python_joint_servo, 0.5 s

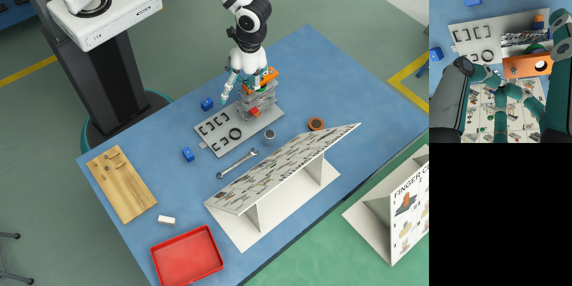R joints -19 32 92 -1 56 -3, 608 183 223, 0 -1 -100, 93 37 0, 10, tips 0 -13 132, 93 -31 143, 8 11 133, -7 10 132, -94 -30 143. Torso joints 723. Base. Camera 1035 -326 1025, -36 33 -87, 67 74 0
arm.servo_j([-0.325, 0.552, 1.613, -0.011, 0.974, -0.053])
arm.gripper.move(0.010)
arm.move_thumb(0.000, -0.013, 0.132)
arm.move_index(0.093, -0.031, 0.143)
arm.move_middle(0.008, 0.011, 0.133)
arm.move_ring(-0.007, 0.010, 0.132)
arm.move_little(-0.094, -0.030, 0.143)
torso.move(0.723)
base.move(0.000, 0.000, 0.000)

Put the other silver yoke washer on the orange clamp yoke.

arm.servo_j([-0.355, 0.594, 1.585, 0.004, 0.963, -0.073])
arm.gripper.move(0.000)
arm.move_thumb(0.000, -0.010, 0.131)
arm.move_middle(0.006, 0.009, 0.131)
arm.move_ring(-0.005, 0.008, 0.131)
arm.move_little(-0.093, -0.030, 0.143)
